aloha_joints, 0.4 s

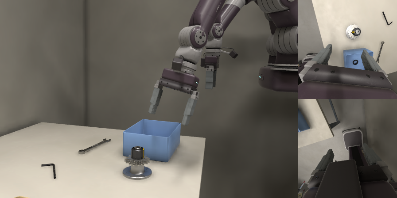R joints -42 14 37 90 0 38 42, 344 68 207, 0 0 -100, 0 -100 0, 94. L joints 44 39 12 101 1 11 -144, 398 519 157, 21 20 -96, 97 -17 18, 93. Torso joints 823. Camera 206 1208 308, 34 -93 -15, -94 -35 3
[0.776, 0.681, 0.208, 1.756, 0.020, 0.196, -2.518, 0.99, -0.734, 0.252, 0.648, 1.574, 0.000, 0.669, 0.734, 1.00, 0.823]

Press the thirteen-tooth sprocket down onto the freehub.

done
